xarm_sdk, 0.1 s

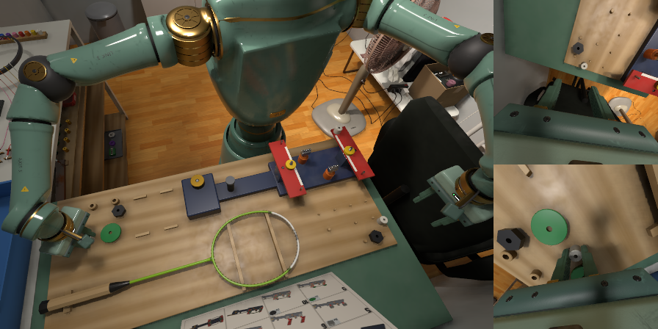R 339 -669 30, 0 0 -100, 86 -51 0, 21. L 626 167 192, 0 0 -100, -100 1 0, 53. Base. Camera 631 -325 733, -45 21 -87, 37 93 3
right.set_servo_cartesian([339.2, -669.0, 29.7, 180.0, 0.1, 59.6])
right.set_gripper_position(164)
left.set_servo_cartesian([626.3, 166.7, 192.5, -179.9, 0.1, -90.4])
left.set_gripper_position(409)
base.move(0.0, 0.0, 0.0)

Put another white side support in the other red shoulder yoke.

right.set_servo_cartesian([339.7, -662.8, 46.6, 179.9, 0.1, 59.6])
right.set_gripper_position(1)
left.set_servo_cartesian([626.4, 166.8, 192.4, -179.9, 0.1, -90.4])
base.move(0.0, -0.1, 0.0)
